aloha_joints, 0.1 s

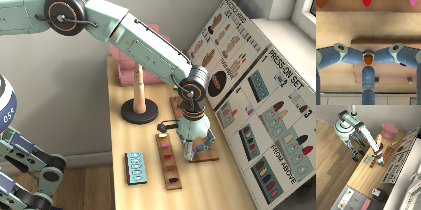R joints 9 61 52 4 52 -85, 651 -97 26, 7 2 -100, 28 96 4, 18, tips 0 -17 133, 15 9 133, -15 8 133. Torso joints 228. Camera 586 -786 747, -5 78 -62, 100 8 2
[0.152, 1.072, 0.916, 0.074, 0.915, -1.481, 0.13, 0.000, -0.017, 0.133, 0.015, 0.009, 0.133, -0.015, 0.008, 0.133, 0.228]

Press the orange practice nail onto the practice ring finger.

[0.152, 1.072, 0.916, 0.074, 0.915, -1.481, 0.06, 0.000, -0.012, 0.133, 0.011, 0.006, 0.133, -0.011, 0.006, 0.133, 0.228]
